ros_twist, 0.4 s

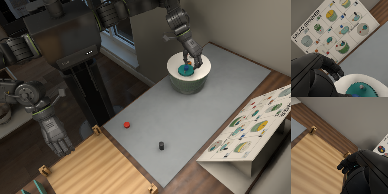R 513 -189 195, 0 0 -100, 100 0 0, 59, tips 13 3 105, 18 75 106, 3 75 105, -10 76 102, -24 78 91. L 466 393 186, 0 0 -100, -98 -19 0, 35, tips 13 -16 105, 20 -63 105, 6 -63 105, -9 -34 55, -18 -33 50. Base. Camera 968 -89 804, -58 28 -77, 53 84 -10

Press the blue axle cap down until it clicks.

right_twist: {linear: {x: 0.000, y: 0.000, z: 0.000}, angular: {x: 0.00, y: 0.00, z: 0.00}}
right_gripper: {position: 0.060}
right_thumb: {thumb_x: 0.000, thumb_y: 0.000, thumb_z: 0.000}
right_index: {index_x: 0.000, index_y: 0.000, index_z: 0.000}
right_middle: {middle_x: 0.000, middle_y: 0.000, middle_z: 0.000}
right_ring: {ring_x: 0.000, ring_y: 0.000, ring_z: 0.000}
right_little: {little_x: 0.000, little_y: 0.000, little_z: 0.000}
left_twist: {linear: {x: 0.001, y: 0.000, z: -0.017}, angular: {x: 0.00, y: 0.00, z: 0.00}}
left_gripper: {position: 0.036}
left_thumb: {thumb_x: 0.000, thumb_y: 0.000, thumb_z: 0.000}
left_index: {index_x: 0.000, index_y: 0.000, index_z: 0.000}
left_middle: {middle_x: 0.000, middle_y: 0.000, middle_z: 0.000}
left_ring: {ring_x: 0.000, ring_y: 0.000, ring_z: 0.000}
left_little: {little_x: 0.000, little_y: 0.000, little_z: 0.000}
cmd_vel: {linear: {x: 0.000, y: 0.000}, angular: {z: 0.000}}
